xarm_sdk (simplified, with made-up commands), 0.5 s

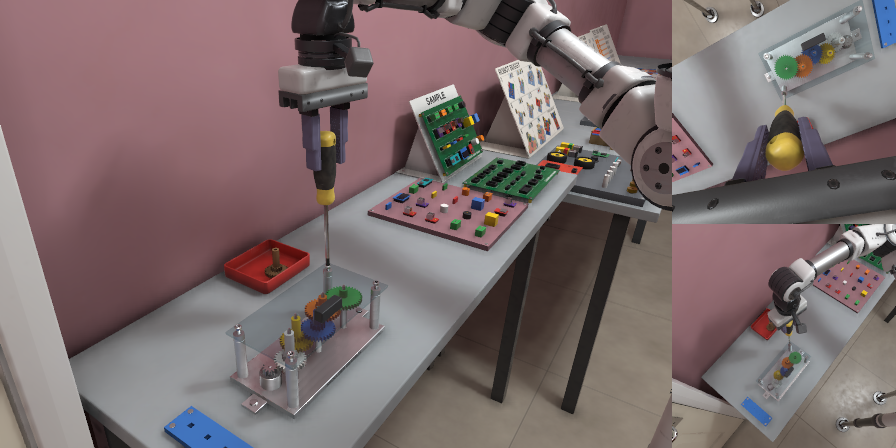R 554 324 1051, -3 -1 -100, -13 99 0, 33. Base. Camera 12 692 1275, 73 -52 -44, -58 -82 1
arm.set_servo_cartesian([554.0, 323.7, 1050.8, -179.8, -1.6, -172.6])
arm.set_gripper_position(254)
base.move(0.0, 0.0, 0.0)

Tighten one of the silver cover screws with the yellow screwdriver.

arm.set_servo_cartesian([552.9, 322.2, 1049.7, -179.6, -0.9, -239.7])
arm.set_gripper_position(182)
